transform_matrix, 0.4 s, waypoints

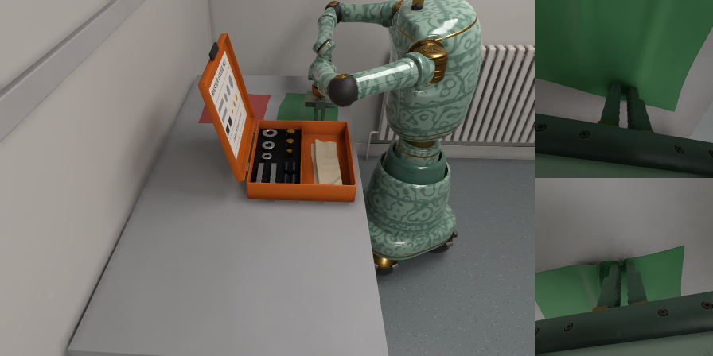R 424 -102 14, 1 0 -100, -100 5 -1, 10. L 430 125 14, 0 0 -100, -100 5 0, 11. Base. Camera 466 1540 861, 9 -78 -62, -99 -10 -2
right matrix: -0.049 -0.999 0.006 0.424 -0.999 0.049 -0.003 -0.102 0.003 -0.006 -1.000 0.014; gripper: 0.010
left matrix: -0.053 -0.999 0.002 0.430 -0.999 0.053 0.004 0.125 -0.005 -0.001 -1.000 0.014; gripper: 0.011
base: 0.000 0.000 0.000

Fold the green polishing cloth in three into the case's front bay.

right matrix: -0.042 -0.999 0.011 0.425 -0.999 0.042 -0.002 -0.103 0.001 -0.011 -1.000 0.012; gripper: 0.007
left matrix: -0.051 -0.999 -0.003 0.430 -0.999 0.051 0.001 0.126 -0.001 0.003 -1.000 0.011; gripper: 0.008
base: 0.000 -0.001 0.000
